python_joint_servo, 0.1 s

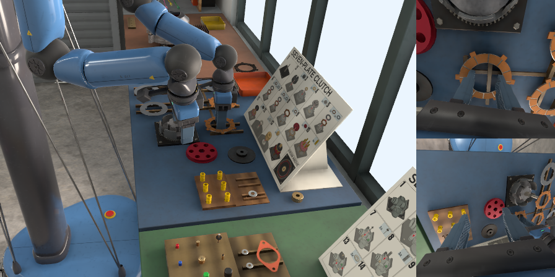R joints 23 -9 113 21 -109 -29, 359 -251 164, 3 35 -94, -22 92 34, 63. L joints -29 25 46 0 -71 25, 500 -13 24, 1 0 -100, 6 100 0, 41. Torso joints 832. Base. Camera 295 -1065 697, 13 81 -57, 99 -13 4
right.servo_j([0.397, -0.161, 1.976, 0.364, -1.911, -0.505])
right.gripper.move(0.063)
left.servo_j([-0.499, 0.439, 0.807, -0.004, -1.241, 0.437])
left.gripper.move(0.041)
torso.move(0.832)
base.move(0.000, 0.000, 0.000)

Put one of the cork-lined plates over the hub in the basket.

right.servo_j([0.397, -0.162, 1.978, 0.364, -1.911, -0.505])
left.servo_j([-0.501, 0.403, 0.929, -0.003, -1.327, 0.438])
left.gripper.move(0.044)
